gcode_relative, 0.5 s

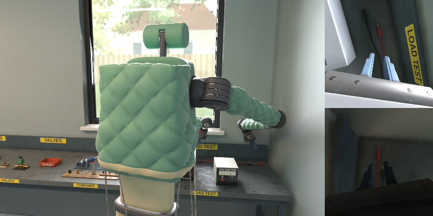R 986 -403 139, 14 -44 -89, -86 -51 11, 24. L 812 13 169, 23 37 -90, 96 -21 16, 24. Base. Camera -1046 -453 762, 91 37 -16, 38 -93 0

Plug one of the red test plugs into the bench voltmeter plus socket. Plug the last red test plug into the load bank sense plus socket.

T1 G91 G1 X17.8 Y-31.5 Z-34.7 A6.1 B-10.9 C-13.8 S24.1
T2 G91 G1 X44.8 Y84.9 Z-61.4 A2.0 B-0.2 C22.6 S24.2
